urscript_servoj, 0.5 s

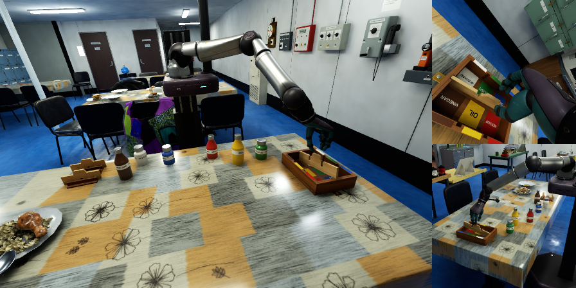R joints -62 85 -49 61 -70 -50 67, 540 483 873, 20 1 -98, 0 100 0, 33, tips 15 23 124, 24 70 125, 6 71 125, -10 40 66, -21 39 60. Torso joints 821. Base. Camera 1138 -37 1256, -88 16 -44, 20 98 -6
servoj([-1.0890, 1.4828, -0.8507, 1.0715, -1.2162, -0.8669, 1.1746])
rq_move(167)
set_thumb([0.015, 0.023, 0.124])
set_index([0.024, 0.070, 0.125])
set_middle([0.006, 0.071, 0.125])
set_ring([-0.010, 0.040, 0.066])
set_little([-0.021, 0.039, 0.060])
set_torso([0.821])
set_base([0.000, 0.000, 0.0000])

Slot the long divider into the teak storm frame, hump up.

servoj([-1.0668, 1.5362, -0.8303, 1.0180, -1.1962, -0.8417, 1.1650])
rq_move(204)
set_thumb([0.015, 0.031, 0.124])
set_index([0.024, 0.063, 0.125])
set_middle([0.006, 0.065, 0.125])
